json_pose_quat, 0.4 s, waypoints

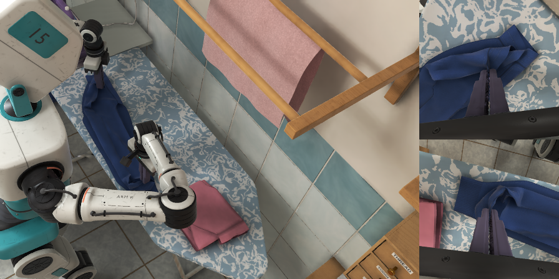R 363 -136 49, 1 0 -100, -17 98 0, 3. L 402 317 42, 5 -4 -100, 64 77 0, 4. Base. Camera -20 -817 1361, 40 44 -80, 84 -52 14
{"right": {"position": [0.363, -0.136, 0.049], "rotation": [0.006, -0.087, 0.996, -0.001], "gripper": 0.003}, "left": {"position": [0.402, 0.317, 0.042], "rotation": [0.029, 0.342, 0.939, -0.010], "gripper": 0.004}, "base": [0.000, 0.000, 0.000]}

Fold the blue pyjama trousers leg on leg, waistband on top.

{"right": {"position": [0.358, -0.140, 0.060], "rotation": [0.015, -0.173, 0.985, 0.002]}, "left": {"position": [0.396, 0.324, 0.052], "rotation": [0.061, 0.334, 0.940, -0.021], "gripper": 0.003}}
